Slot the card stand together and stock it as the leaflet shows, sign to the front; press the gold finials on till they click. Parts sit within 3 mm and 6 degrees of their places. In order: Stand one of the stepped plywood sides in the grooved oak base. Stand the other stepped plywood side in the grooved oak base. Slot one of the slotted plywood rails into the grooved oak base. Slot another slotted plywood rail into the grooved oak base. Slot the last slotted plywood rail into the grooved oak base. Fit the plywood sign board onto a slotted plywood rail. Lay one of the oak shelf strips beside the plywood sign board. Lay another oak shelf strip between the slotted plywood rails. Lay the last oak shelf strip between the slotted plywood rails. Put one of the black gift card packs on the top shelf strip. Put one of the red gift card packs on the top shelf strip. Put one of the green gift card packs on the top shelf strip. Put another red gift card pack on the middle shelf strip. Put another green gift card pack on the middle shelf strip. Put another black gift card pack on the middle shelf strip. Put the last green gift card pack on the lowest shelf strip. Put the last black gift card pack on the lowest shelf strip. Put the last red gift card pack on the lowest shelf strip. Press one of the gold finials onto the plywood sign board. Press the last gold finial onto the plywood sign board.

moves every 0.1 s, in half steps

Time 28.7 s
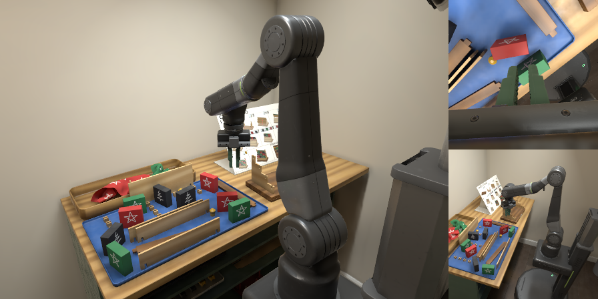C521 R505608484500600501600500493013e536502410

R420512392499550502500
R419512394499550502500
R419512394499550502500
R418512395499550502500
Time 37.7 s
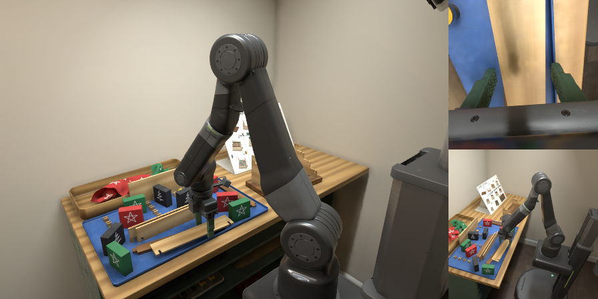C521 R480649452500600500555500416069e509510416

R500500500500500500460
R501500498
R501498498500500500490
R503498499500500500490
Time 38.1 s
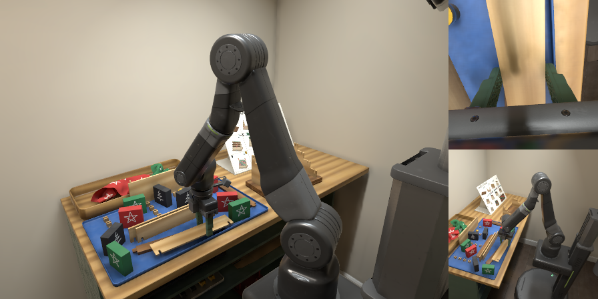C521 R480649452500600500555500416054e509510416

R502498501500500500490
R500484500
R501462498
R504428501
R508398506
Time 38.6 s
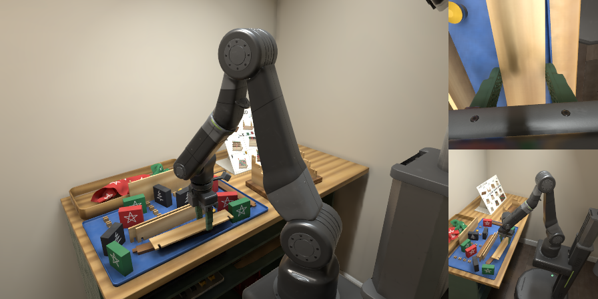C521 R480641452500600500555500416054e515507411

R533396529
R565414562
R586440584
R595460592
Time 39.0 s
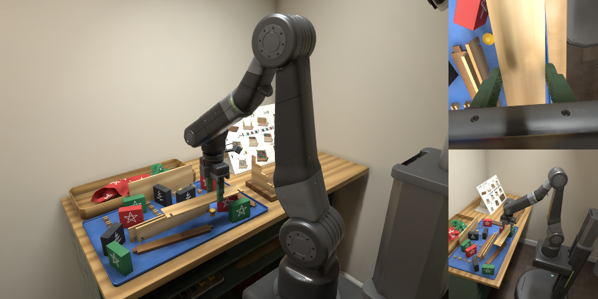C521 R492622463499600499555500416054e531502407

R600472595
R602480596
R602486599
R602490599
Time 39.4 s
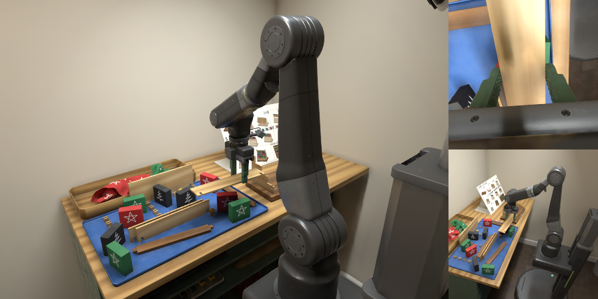C521 R513617484499600499555500416054e536503414

R598494598516500508500
R591494598534500520500
R575494586543500526500
R557494569543500526500
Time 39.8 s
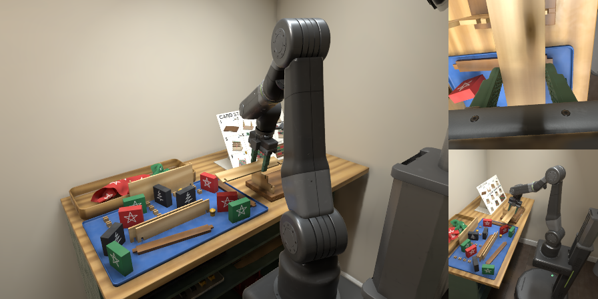C521 R532616504486597518553523419054e542503419

R545494559543502526500
R543494555541502525500
R544494553541500525500
R544494553538500525500
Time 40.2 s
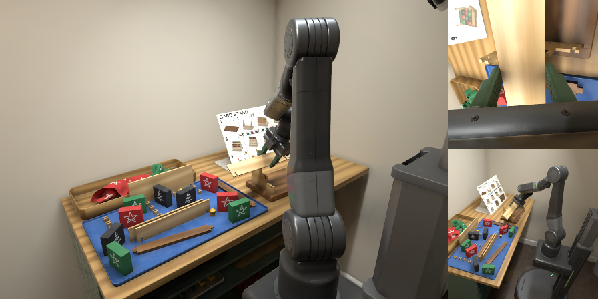C521 R541615516469583546546556431054e548503420

R542492552538502525500
R542492552540500527500
R542492552540500527500
R542492552540500527500
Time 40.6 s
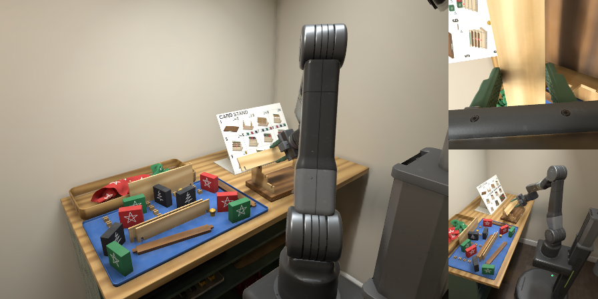C521 R551613528456559567532580450054e558507430

R542492549541500525500
R545492549541500525500
R548498554545500530500
R557504559552500534500
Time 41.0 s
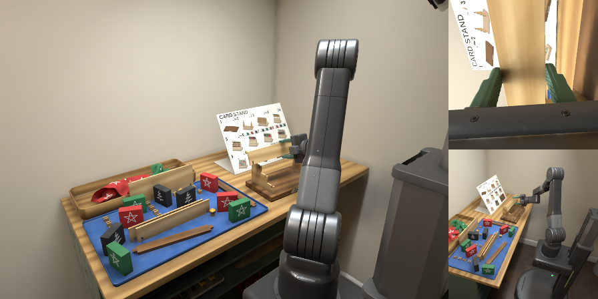C521 R561612540448527581514596477054e573517445

R550514548543500529500
R530522527527500518500
R509516508513500509500
R500506500
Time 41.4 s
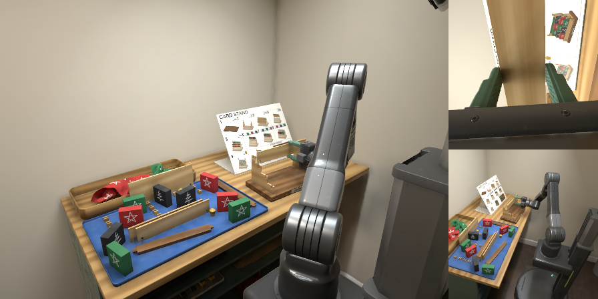C521 R569616547446501584500600499054e586531458

hold
hold
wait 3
R497498498
hold
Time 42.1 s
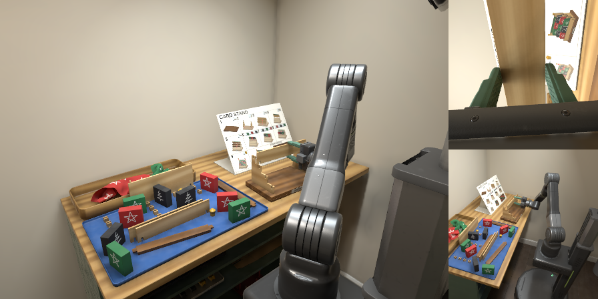C521 R568616547446500584500600499054e586531458

R497498498
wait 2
R501506496501500498500
R502512494
R501518496
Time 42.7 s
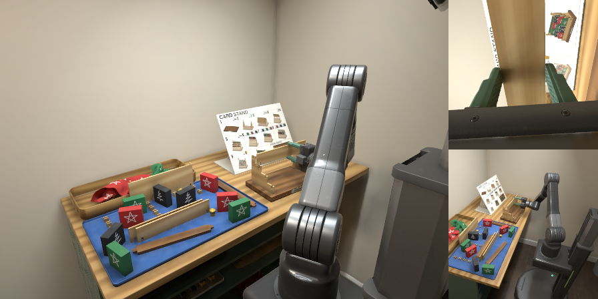C521 R569618547446500584500600500054e586532459

R499520497
R498522499
R499522497
R499520497498498499500
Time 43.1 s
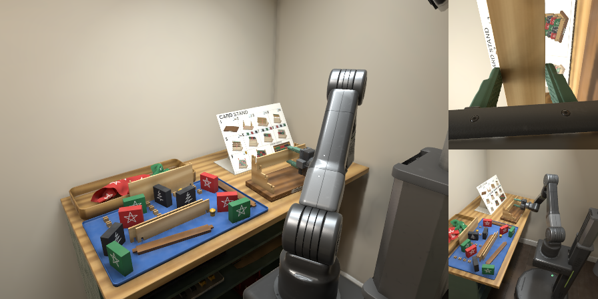C521 R569622547446500584500600500054e588535462

R498518499
R498510499500500500500
hold
hold
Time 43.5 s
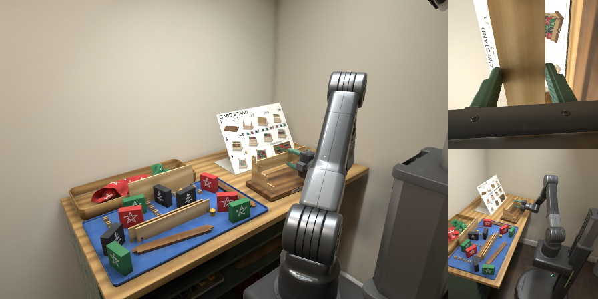C521 R569625547445500584500600500054e589537463

R498502499498500499510
R498502499498500499504
R503502492
R509502482
R514498476
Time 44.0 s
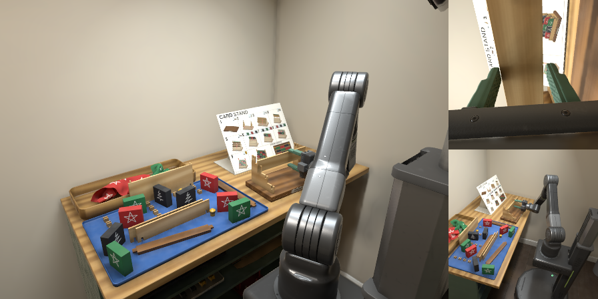C521 R570625544445501584500600499058e589537462

R515496474
R510496481
hold
hold
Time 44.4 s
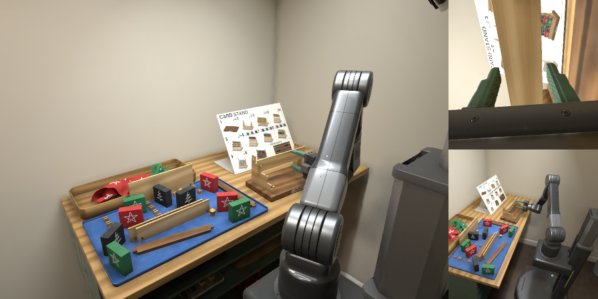C521 R572625541445501584501600499058e591536460

R498498499
hold
R498488496500500500462
R495470497498500499500
R485448490491500492500
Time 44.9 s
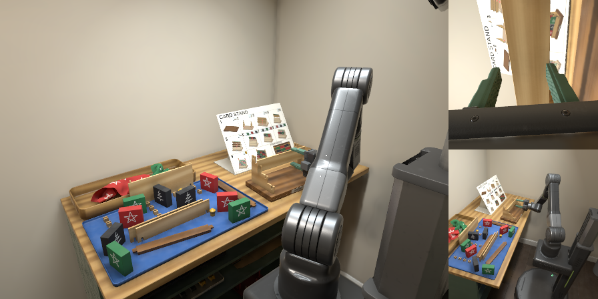C521 R571621541445503584501600497045e590534458

R469428482478500483500
R456432473467498478500
R453458469463498476500
R455482470463500476500
